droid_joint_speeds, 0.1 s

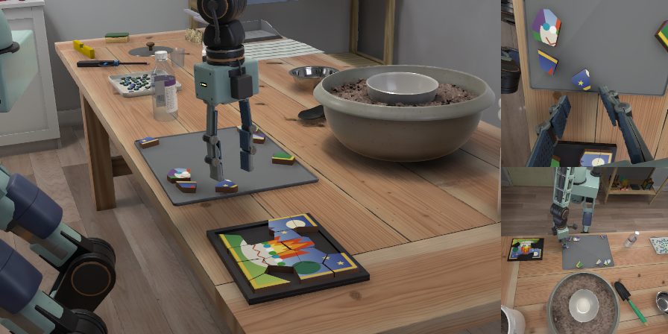R joints -8 44 -12 119 26 18 32, 443 -21 63, 1 -1 -100, 85 53 1, 54. Torso joints 270. Base. Camera 358 -1178 510, 9 93 -37, 99 -11 -3

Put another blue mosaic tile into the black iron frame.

[-0.16, 0.08, 0.04, 0.13, 0.24, -0.21, 0.32, 0.61, 0.000, 0.000, 0.000, 0.00]
